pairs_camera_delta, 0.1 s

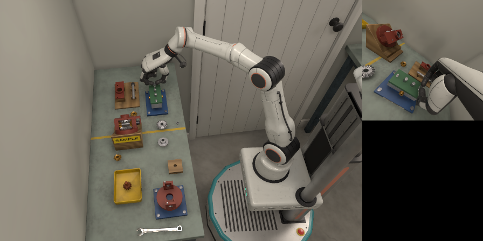R -133 -178 1438, -6 60 80, -99 7 -13, 0, tips 24 51 155, 26 78 157, 9 64 89, -15 61 79, -31 59 72. Base. Camera 1147, 0 -59 -81

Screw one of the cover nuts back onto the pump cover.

position x=+0 y=+0 z=+4 grip=+1 thumb thumb_x=+1 thumb_y=+6 thumb_z=-3 index index_x=+1 index_y=-5 index_z=-3 middle middle_x=+0 middle_y=-1 middle_z=+0 ring ring_x=+0 ring_y=+0 ring_z=+0 little little_x=+1 little_y=+0 little_z=+1 | base forward=+0 left=+0 turn_left=+0.0
